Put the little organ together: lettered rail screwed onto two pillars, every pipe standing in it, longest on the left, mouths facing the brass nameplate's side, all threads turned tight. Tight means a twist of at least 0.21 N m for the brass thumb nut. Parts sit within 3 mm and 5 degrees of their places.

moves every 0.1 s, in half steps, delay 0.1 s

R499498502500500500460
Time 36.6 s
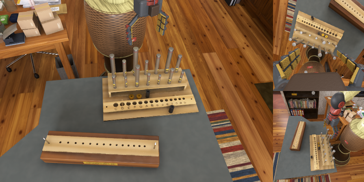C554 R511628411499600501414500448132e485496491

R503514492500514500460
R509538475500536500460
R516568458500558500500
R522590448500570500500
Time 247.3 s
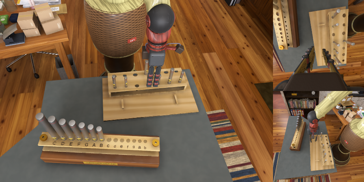C554 R520653380499600500497500600030e496517458

R583524593501506498500
R579522591501506498500
R574522584501506498500
R561524571
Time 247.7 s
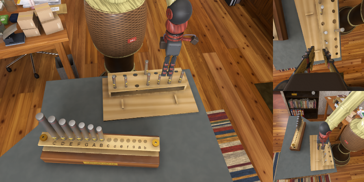C554 R538659399499600500502500600030e504515466

R544524553501504498500
R523522530
R507518512
R499510502
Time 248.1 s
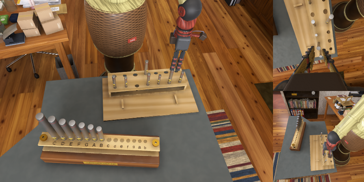C554 R548664410499600500505500600030e510516469

hold
hold
hold
hold
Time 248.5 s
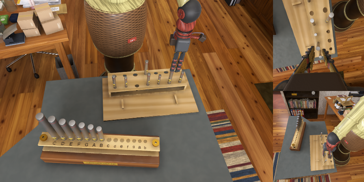C554 R548666410499600500504500600030e510517468

hold
R495498497
hold
hold
hold
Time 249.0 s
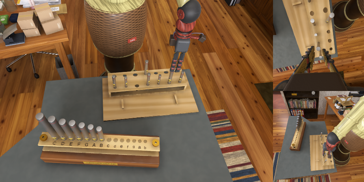C554 R548666410500600500505500600030e510517468

R497512501
R497526501
R496536502
R497532501
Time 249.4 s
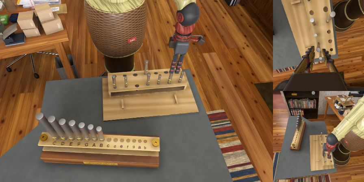C554 R548670410499600500504500600030e511519467

R496520502
hold
hold
R496496502500500500469
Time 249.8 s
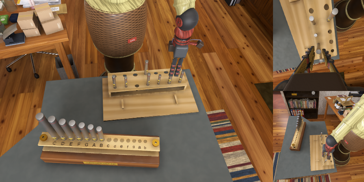C554 R548674410499600500504500600030e512522465

hold
hold
hold
hold
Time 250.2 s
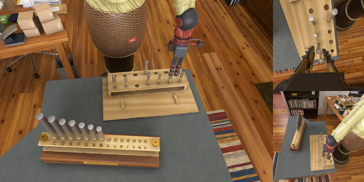C554 R548674410499600501504500600029e512522465

hold
hold
hold
hold
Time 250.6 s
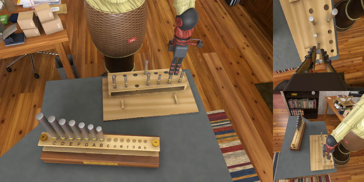C554 R548674410499600501504500600017e512522465

hold
hold
hold
R499462502
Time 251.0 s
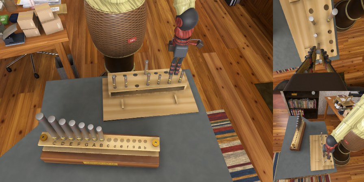C554 R548674410499600501504500600016e512522465

R497426501
R495390497
R487382491
R467394464502498501500
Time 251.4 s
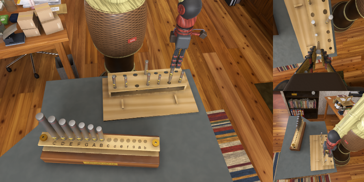C554 R547658410500600500505500600016e509515470

R443422434502496501500
R425456410502494501500
R418478398500492500500
R415490401499492502500
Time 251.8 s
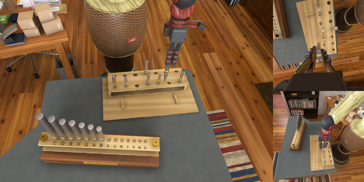C554 R536645396500600501501499600016e501510471

R415488401499494502500
R415488403499494502500
R415488403497492501500
R416488402497492501500
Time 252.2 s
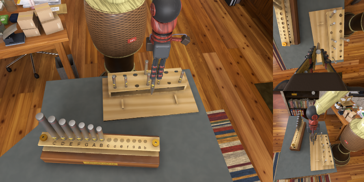C554 R519643375500600502497498600016e495514460

R416488402497494501500
R417488400499494502500
R418488403498492503500
R418488403496492502500
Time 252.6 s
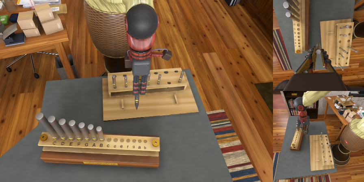C554 R502641355500600502492498600016e488522448

R420488404497494501500
R422488408497494501500
R427490414497494501500
R439494429497494501500
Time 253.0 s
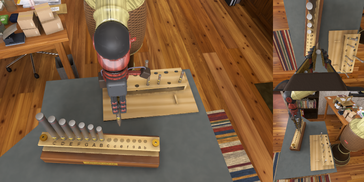C554 R485639335500600501487498599016e481533435

R454500446
R475510472
R491514492499498502500
R501510503
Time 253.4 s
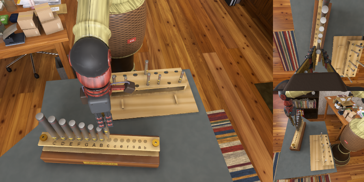C554 R477641324500600501485499599016e476543427

hold
hold
hold
hold
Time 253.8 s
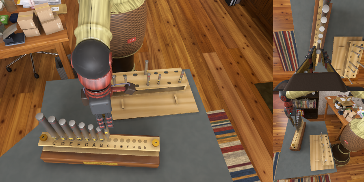C554 R477642324499600501484499599016e476544426

hold
R503496507
R504494508
hold
hold
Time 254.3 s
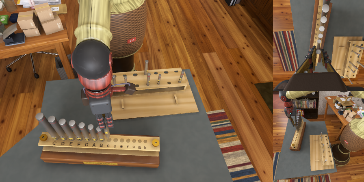C554 R477642325499600501484499599016e476544426

hold
R501514503
R501532503
R499550504
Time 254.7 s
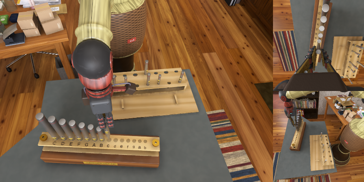C554 R477643325499600501484499599016e476544426

R501554503
R501550506
R502540504
R501530506
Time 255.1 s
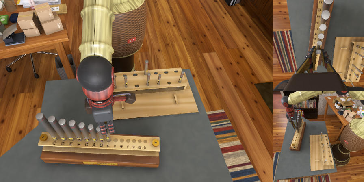C554 R477653325499600501484498599016e476549424

R499524504
R499510504
R501500503
hold
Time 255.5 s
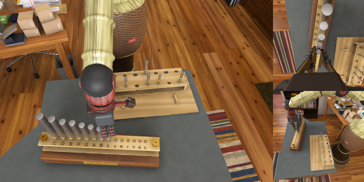C554 R477660325499600501484499599016e476552423

hold
R501498503498500499513
hold
hold
